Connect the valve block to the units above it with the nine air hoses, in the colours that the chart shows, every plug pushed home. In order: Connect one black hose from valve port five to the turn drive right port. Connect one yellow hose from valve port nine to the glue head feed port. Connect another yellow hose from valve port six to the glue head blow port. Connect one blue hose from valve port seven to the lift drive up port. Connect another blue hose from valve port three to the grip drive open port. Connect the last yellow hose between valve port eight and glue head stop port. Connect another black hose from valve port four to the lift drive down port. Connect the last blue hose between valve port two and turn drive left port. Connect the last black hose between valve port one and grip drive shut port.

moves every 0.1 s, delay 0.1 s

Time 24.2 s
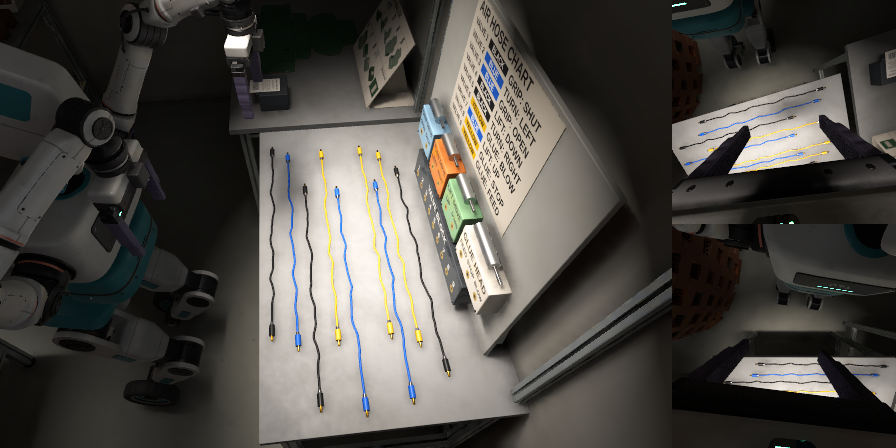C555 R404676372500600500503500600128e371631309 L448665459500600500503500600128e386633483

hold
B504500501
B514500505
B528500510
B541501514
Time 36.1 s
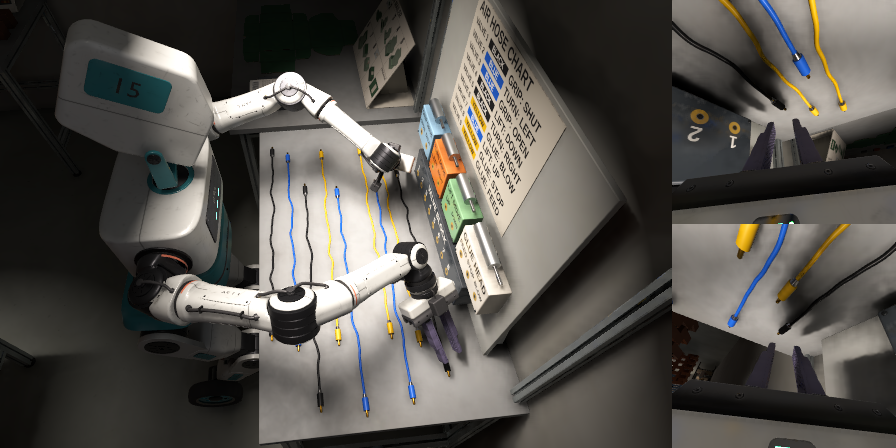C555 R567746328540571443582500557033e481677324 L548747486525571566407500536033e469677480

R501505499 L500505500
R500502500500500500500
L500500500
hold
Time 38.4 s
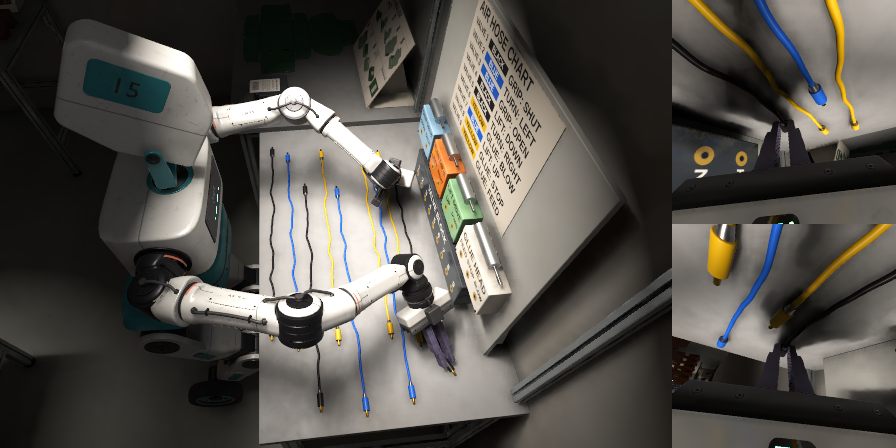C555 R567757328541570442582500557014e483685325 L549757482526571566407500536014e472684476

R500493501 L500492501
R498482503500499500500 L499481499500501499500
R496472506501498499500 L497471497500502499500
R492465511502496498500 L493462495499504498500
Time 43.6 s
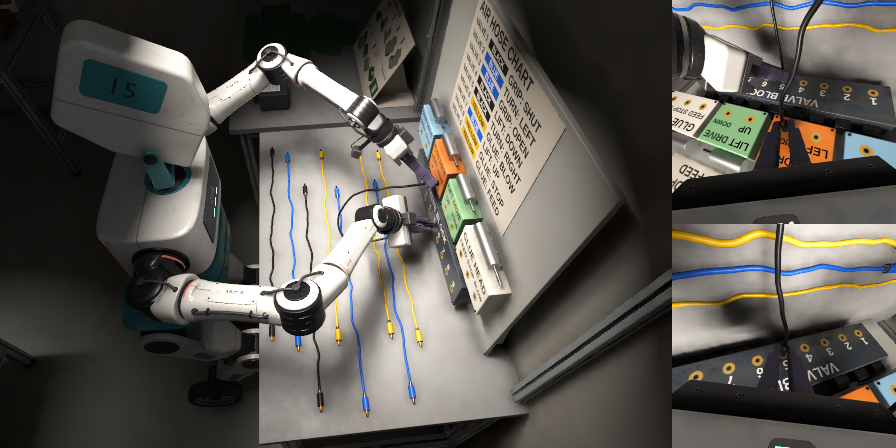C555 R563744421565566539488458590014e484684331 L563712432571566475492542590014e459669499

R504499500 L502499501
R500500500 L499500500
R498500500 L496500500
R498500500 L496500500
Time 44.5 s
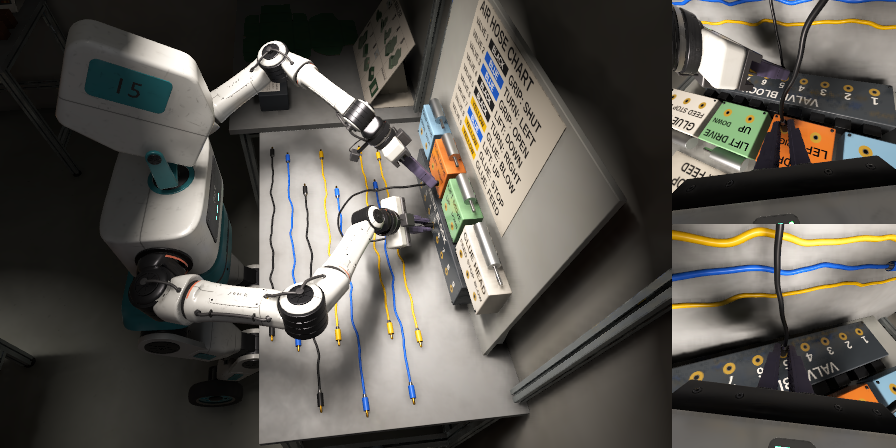C555 R563744421568562539487458590013e484684330 L563712433574563476493543590014e458668501

R501500500 L512500501
R501500501 L513500502
R501501501500499501512 L512500502500499498511
L506500501
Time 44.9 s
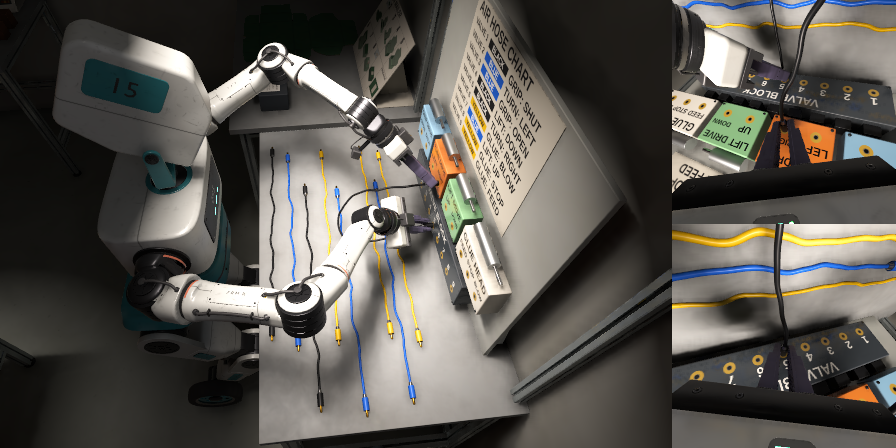C555 R563744421568563539488458590013e484684330 L563712432572565476492542590014e459668499

R501501501500500500500 L501500500
L497502499
hold
hold
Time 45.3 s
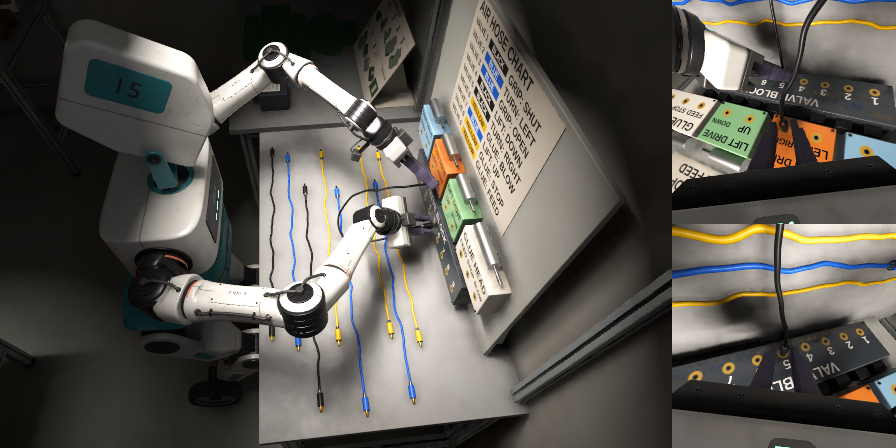C555 R564744421567563539487458590025e484684330 L563712432573564476492542590025e459668500

hold
hold
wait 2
R497497498 L496498501
R493493496 L491494503
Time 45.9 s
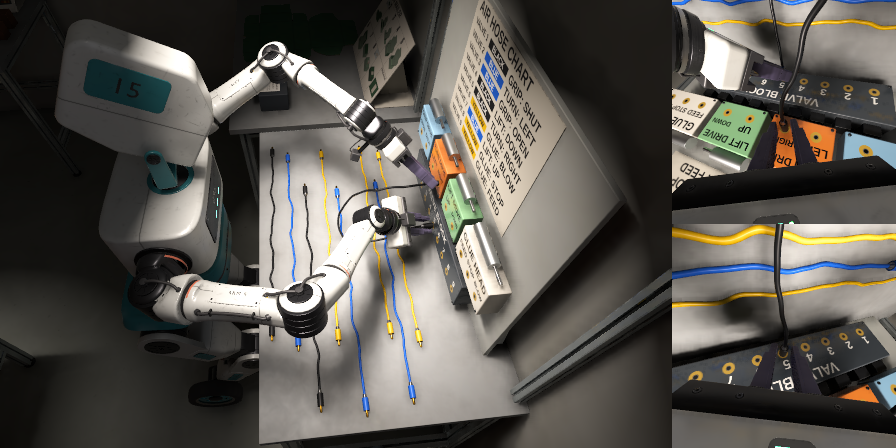C555 R563744421567563539487458590025e484684330 L563712432574563476492543590025e458668500

R486486494 L485490505500499500500
R482479492500501500500 L480488507500498500500
R481469490500504500500e492477489 L476487511500495500500
R481462490500506500500 L475488514500493501500
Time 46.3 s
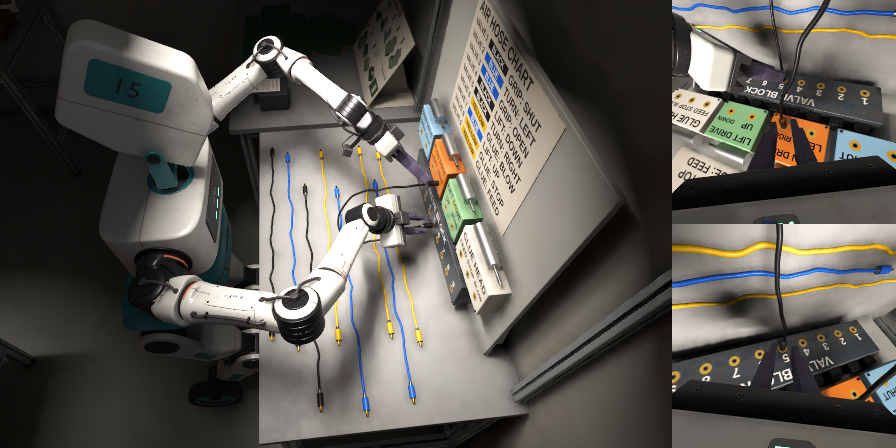C555 R558738418568563539488458590025e482680325 L557708435574563478491543590025e455665504

R483457489500508500500 L477491517500490501500
R488455486500510501500 L481495519500488500500
R492458482499512501500 L486497523501487500500
R494464478498514501500 L489498528502486501500e491489501
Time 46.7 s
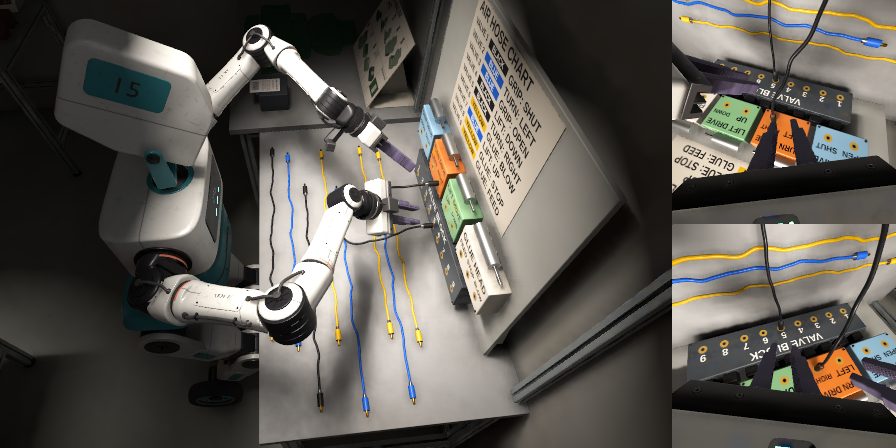C555 R551720413572563531499457590025e478669322 L547704442577563488478543588025e448661509

R498474473497516501500 L494499532503485502500
R502484468496517501500 L498499534504484502500
R505494465495517501500 L499500537504484503500
R505499463495517501500 L499500539505484503500
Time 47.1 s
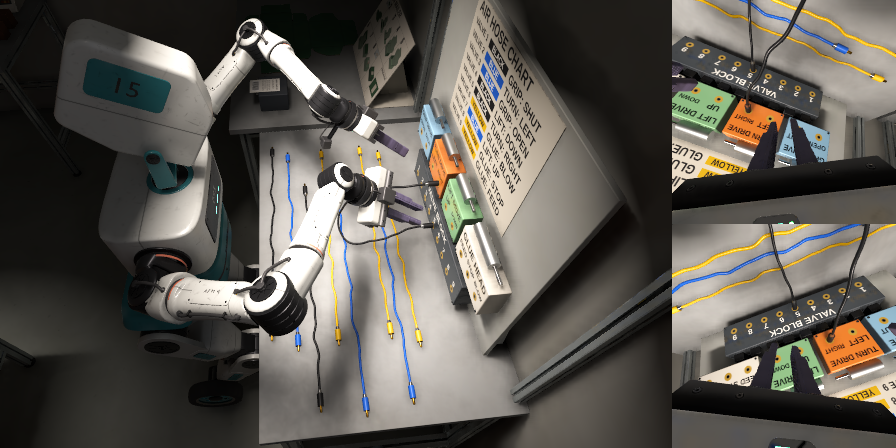C555 R550708401576564511520461590025e474661323 L543703455576565508458539582025e445657509

R503500463495517502500e497491506 L497500539505483503500
R502500463495517503497 L496500538504483503500
R501500465495518503500 L495500537504484504500
R501501466495518503500 L495501536504483505497
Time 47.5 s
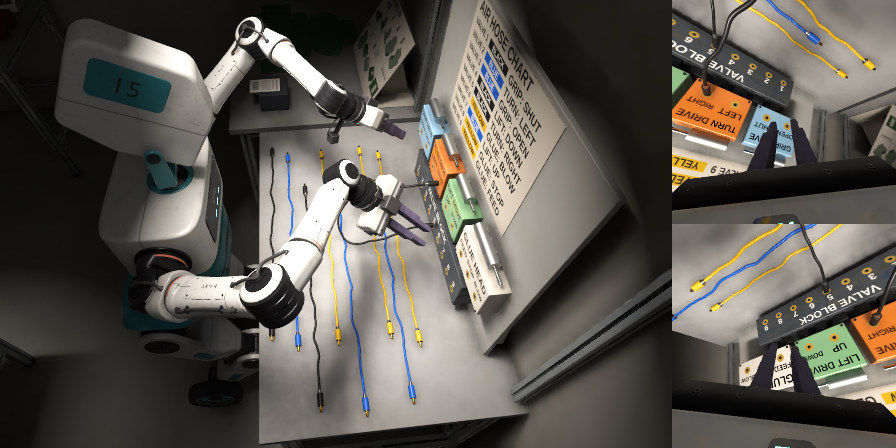C555 R552708385573567487544468584025e473658325 L542703472568567530437532571025e445655507

R501501468495517503500 L495502533504483504500e504495489
R501503469495517504500 L494504531504484504500
R499507471496518504500 L492507530504484505500
R497510474496517504500 L491512529503483505500
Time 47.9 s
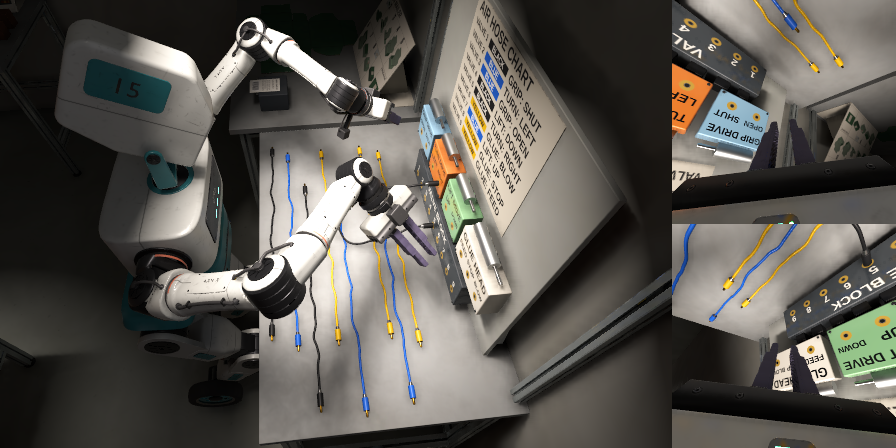C555 R552708372565568466563476573022e474658329 L540704485556568547421525557022e447654504

R493516475496517504500 L489518526503483505500
R489520477497517504500 L486522523502484505500
R486525479497517505500 L483529520502484505500
R483529482498517505500 L481533517502483505500
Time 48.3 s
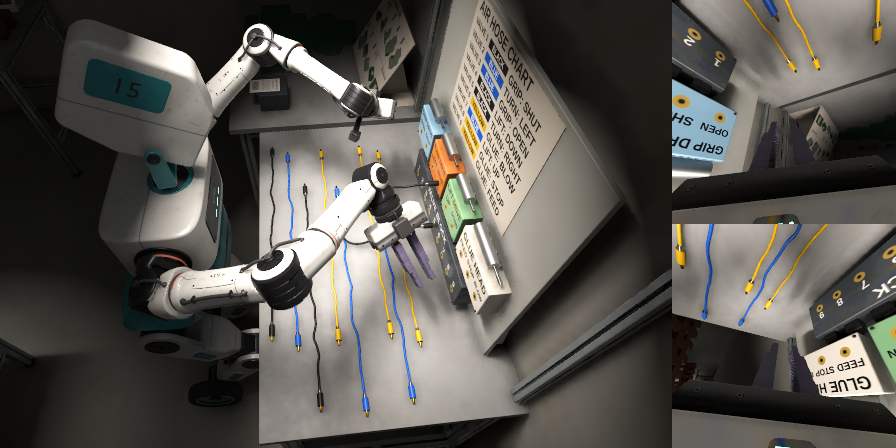C555 R550714361549569447582484555022e477661334 L535710497536570562408516536022e451657501

R481534485498517505500 L480538515501483506500
R480536487498517505500 L480541512501484506500
R479538491499517506500 L480544509501485505500
R481539492499515505500 L482544507500486505500
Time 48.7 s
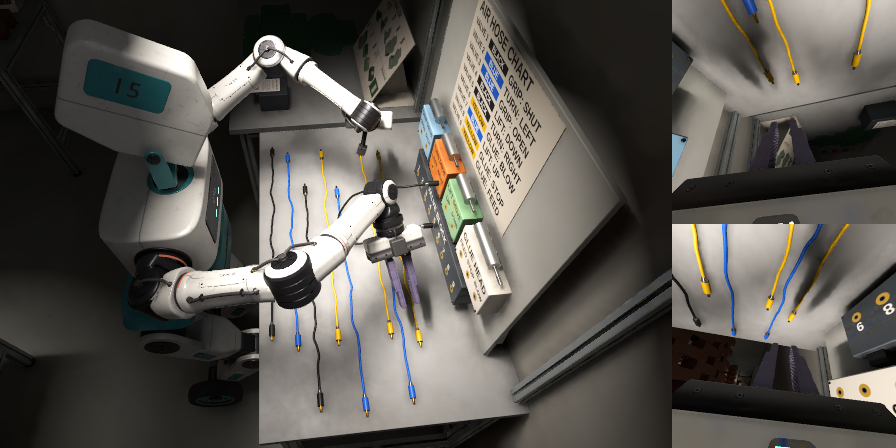C555 R542727353528570435594492533022e480668338 L527725505514571569401507512022e457664499

R485536495499511504500 L486539505500489504500
R489531497500508503500 L489533502500492503500
R493521498500505501500 L494523501
R497513500 L498513500499499500500
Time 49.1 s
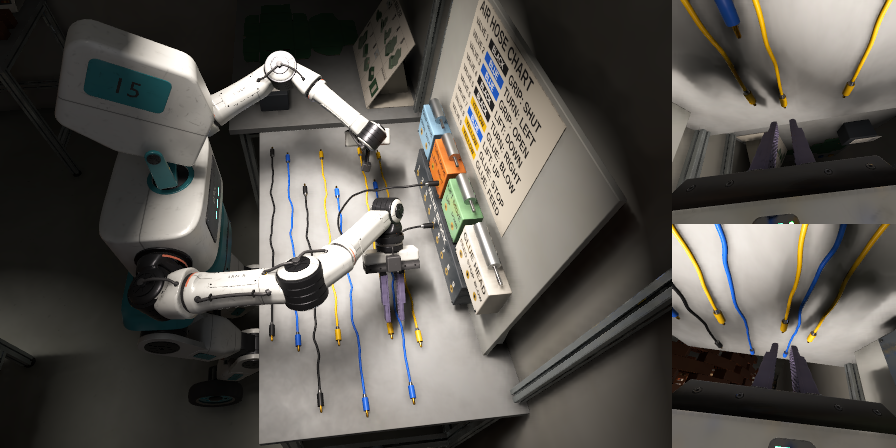C555 R534745350508571430599500511022e484678340 L519745507494570571400500492022e462673497

L499506500
R500502500 L500502500
hold
hold
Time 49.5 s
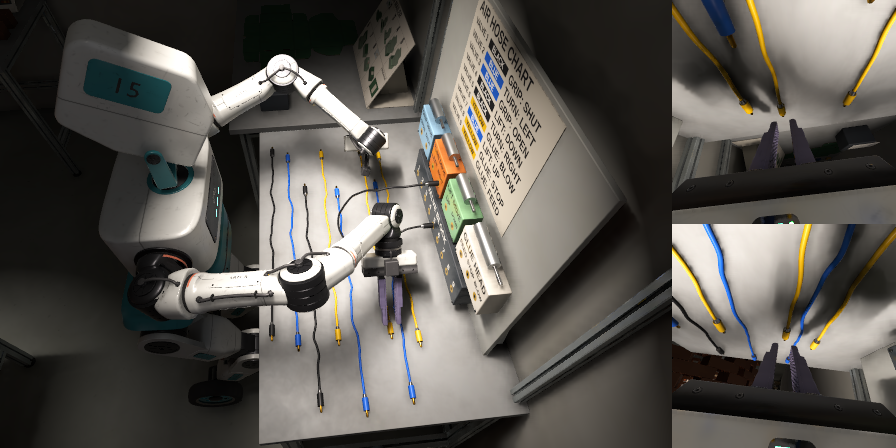C555 R534749350507570429600500510022e484680341 L518749508493571570400500491022e463675497

R501507500 L500507500e502500497
R501514501 L500514500
R501517501 L501516500
R500516501 L501516500
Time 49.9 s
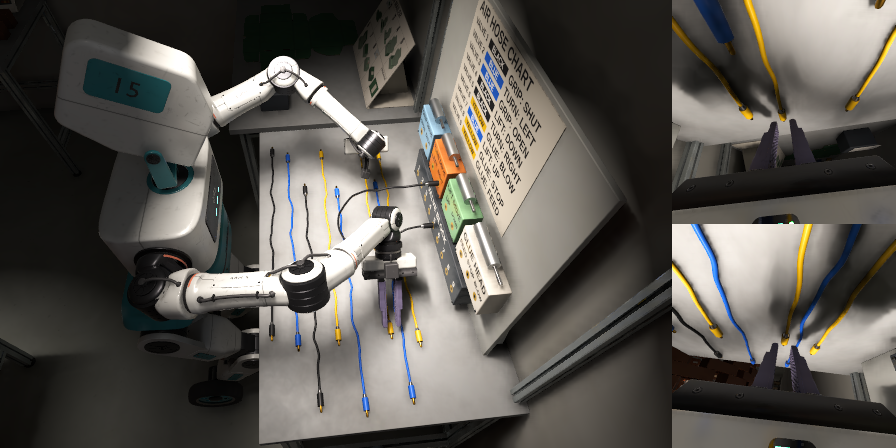C555 R534753350507571429600500510022e485682341 L518752508493571570400500491022e463676497

R500512500 L500513500
R500508500 L500509500
R500505500
hold
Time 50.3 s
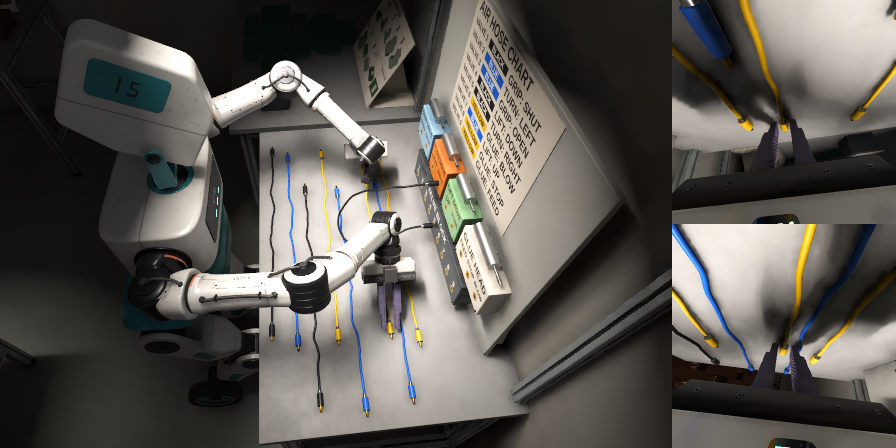C555 R534757350507570429600500510022e485685342 L518757508493571570400500491022e464679496

hold
R500501500501500500478 L500500500500500500478
hold
R500502500 L500501500
hold
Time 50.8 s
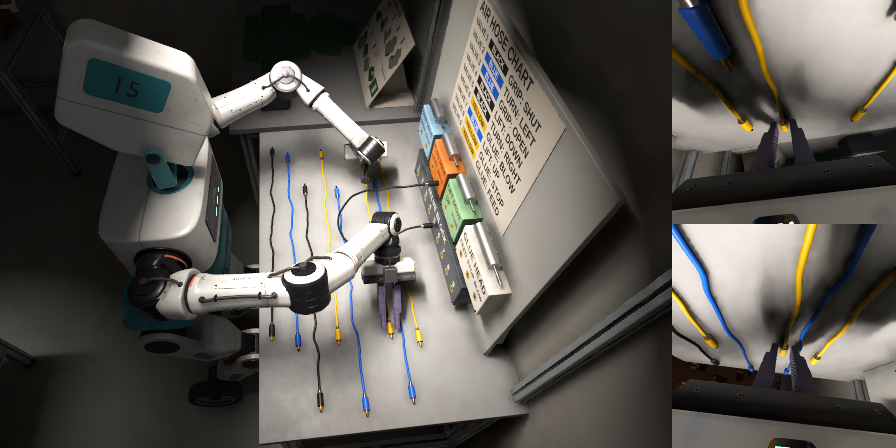C555 R534757350507571430600500510022e485685342 L518757508493571570400500491022e464679496

hold
R501502500500500500500
hold
hold
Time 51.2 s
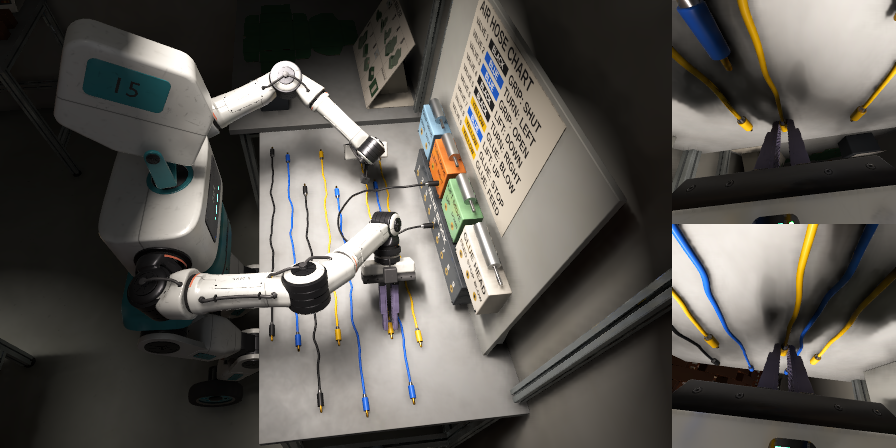C555 R534757350507571430600500510013e485685342 L518757508493571570400500491013e464679496

R501497500 L500497499
R500492501 L500491498
R496483500500498500500 L496482496500501500500
R491476499500496500500 L491476494500504500500
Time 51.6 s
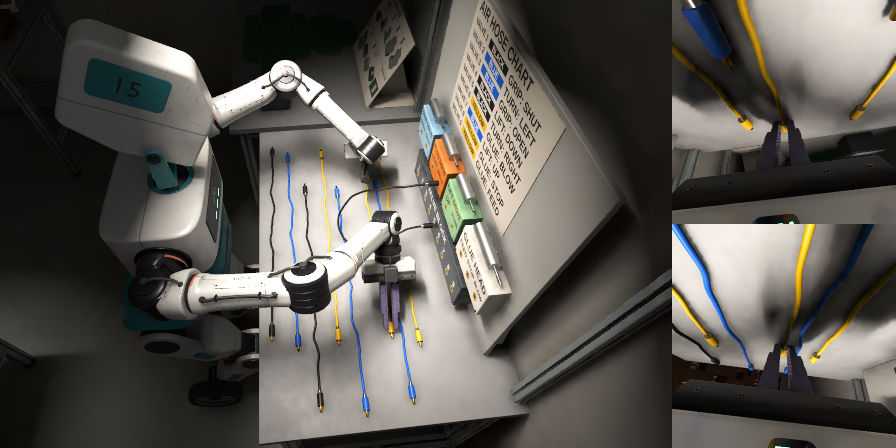C555 R534756350507571430600500510013e485684342 L518756507493571570400500491013e464678496

R484471496500493500500 L484471490500507500500
R478469493500490501500e487465476 L477469487500509500500
R472469490500487501500e481458474 L470469485500512500500
R467469488500486501500e478462469 L466469484500514501500
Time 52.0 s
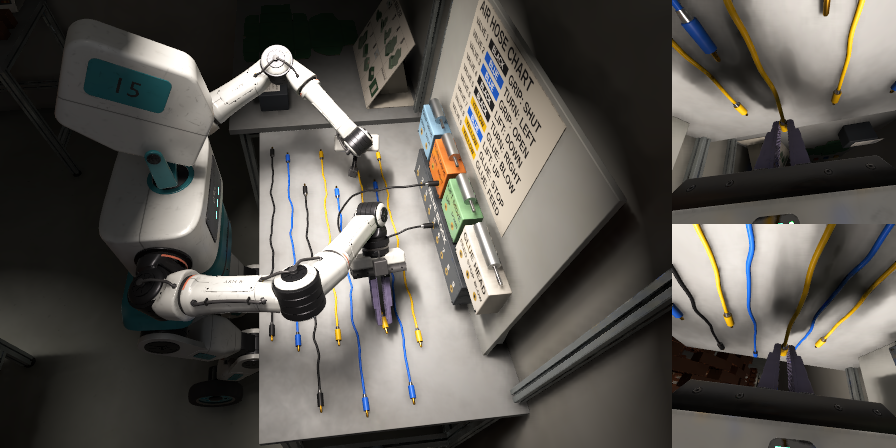C555 R528744348516571431598499521013e481673333 L512744503501571570400501501013e458669501

R468470488500485501500 L467469483501514501500
R473471488500485500500 L471470482501514500500
R484473490500487499500 L483471481500513499500
R496474492501488498500 L497471479499512498500
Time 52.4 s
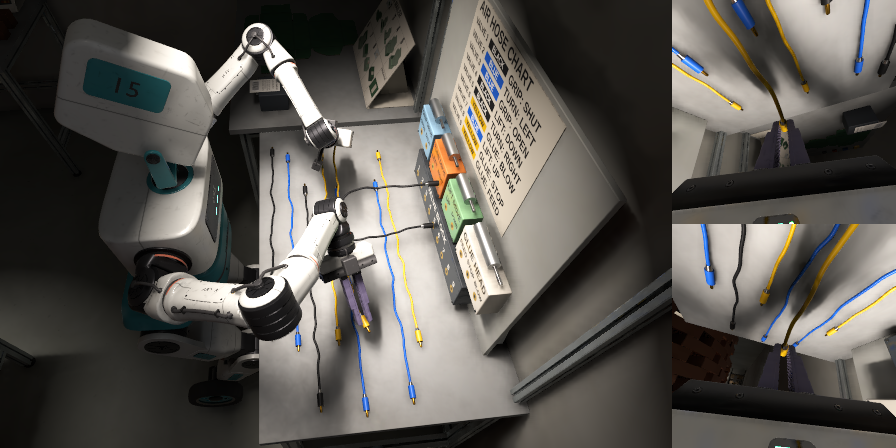C555 R514731343532571437590499544013e471659318 L498730495518570569403502524013e447658508

R512476495502488496500 L513472475498512497500
R524478497504489494500 L526472471498512495500
R530480500505489494500 L533473469497512494500e501489486
R531481502505488494500 L535474467497513494500e502490485
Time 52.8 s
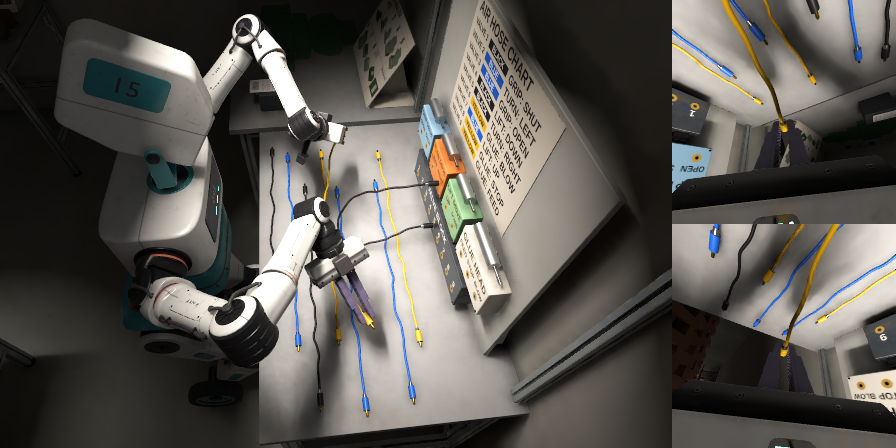C555 R516721341545571445581493558013e464656307 L501719486532571563408506539013e444653506

R531482504505488493500 L534475464496513493500
R530483505506488493500 L533477462495513493500
R528486506506488493500 L533481460495513494500
R527489507507488494500 L532485458495513494500
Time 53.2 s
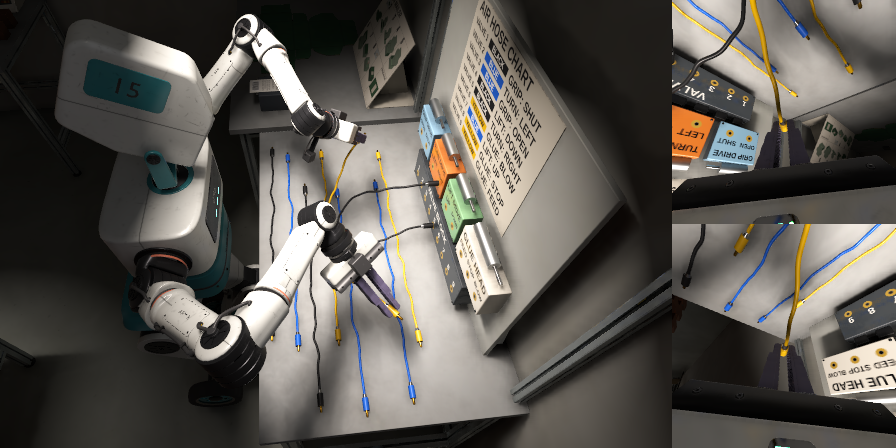C555 R530713342559570460569481570013e459658300 L516708471549570552418517555013e446650500

R525492508507488494500 L531489455495514493500
R523494510508487494500 L529492453495514493500
R521497511508487495500 L527495451494514494500e510503485
R519498511508487495500 L525498450493514495500e510504486
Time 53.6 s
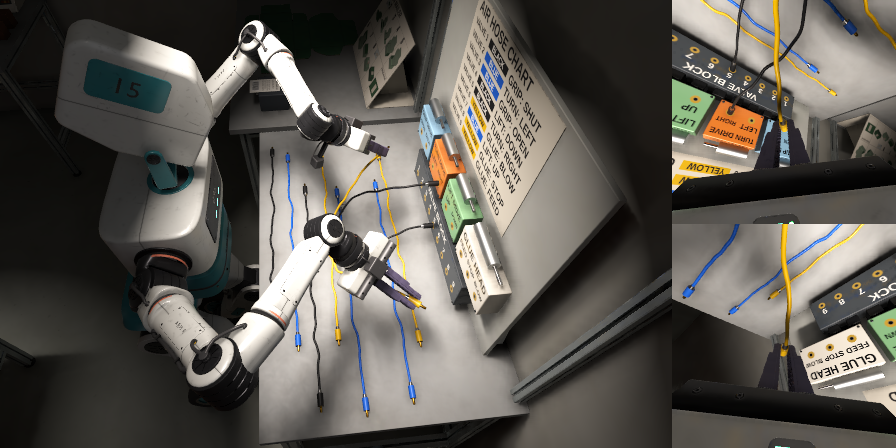C555 R542708347572567482551466579013e457663293 L531702449566568534434529570013e451650492

R517499512509487495500 L523499449493514495500
R515500513509487496500 L520500447493514495500
R512500513509487497500 L518500447492514495500
R509501513509488497500 L516501447492515496500
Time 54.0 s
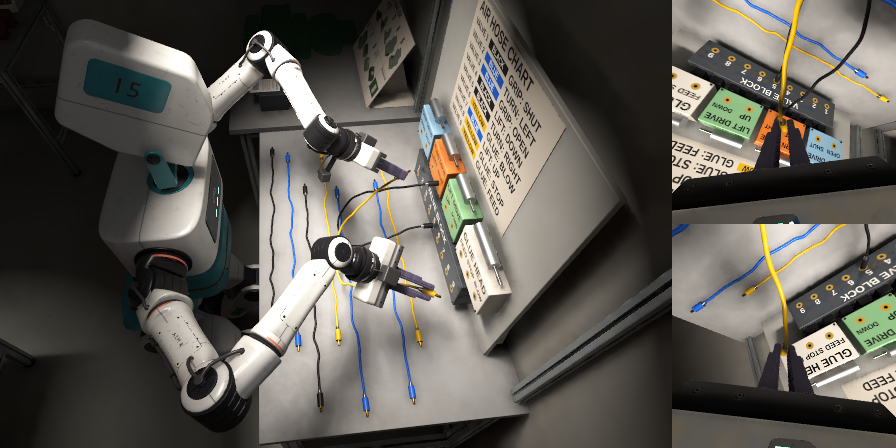C555 R550708352578563505532453582013e454669287 L542701427575565513452540578013e456653485

R507504514509487497500 L513501448492514497500
R507507514508487497500 L512502449493513497500
R507516515506487499500 L511504455495513498500
R507526516504487500500 L511505463496511498500
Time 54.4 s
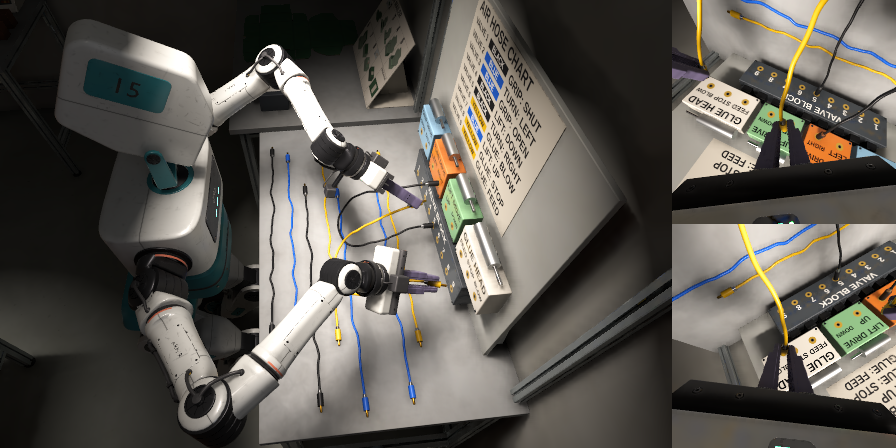C555 R554710358577557528514442580013e452675283 L548701404578561490471551581013e462658478

R507536516503487500500 L511507469497510499500
R507543516501488499500 L512510472499509500500
R507546515500491499500e512512506 L513513473499507500500
R506544513500493500500 L512514473499506499500
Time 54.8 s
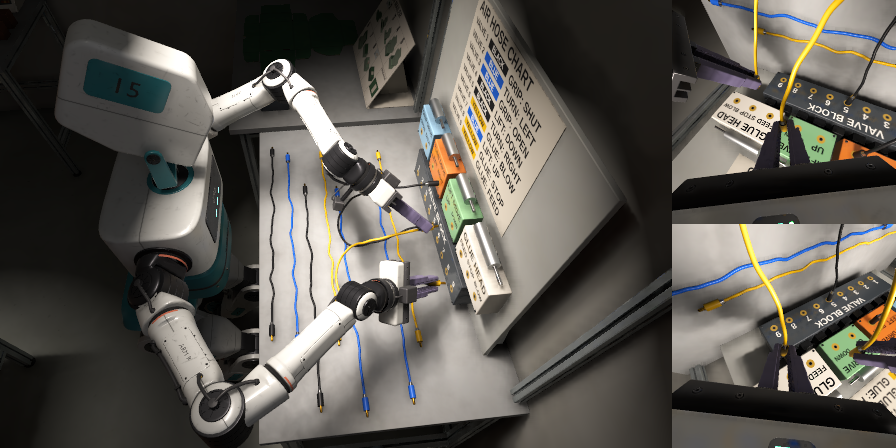C555 R557724365570556545499439579013e455682283 L554704389576560476484554583013e466664472

R506538510500495500500 L511514476500505499500
R506531507500497500500 L510512480500503500500
R505520505500498500500 L507508486
R503511503 L504504493
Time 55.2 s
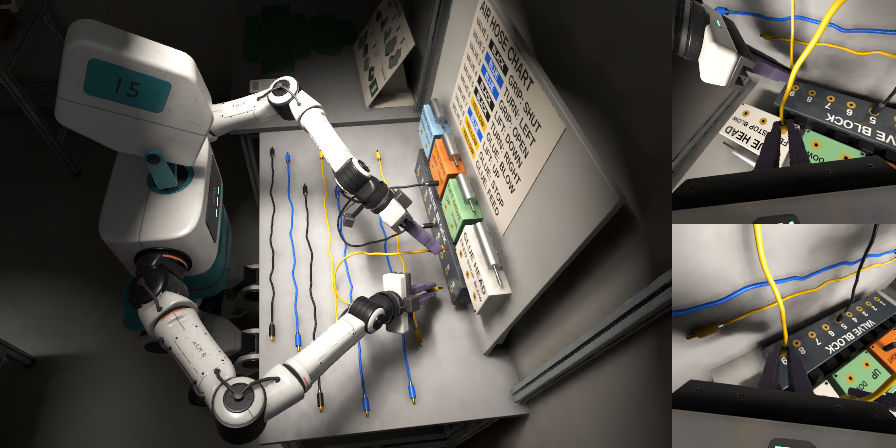C555 R560741370566555550492438578013e461687287 L559710379574560470490554583013e469670463

R501504501 L502502498
hold
hold
L500500500
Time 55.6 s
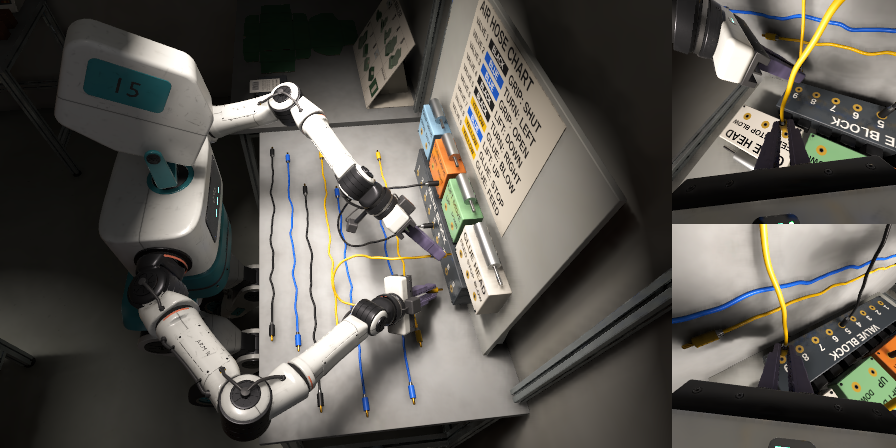C555 R561744370566556551491439578013e462688288 L560711377575559470490555583013e469671461

hold
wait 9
R506500501500501501500 L507500500500501500500
R512500501500502502500 L513501500
R513501501500501502500 L513501501
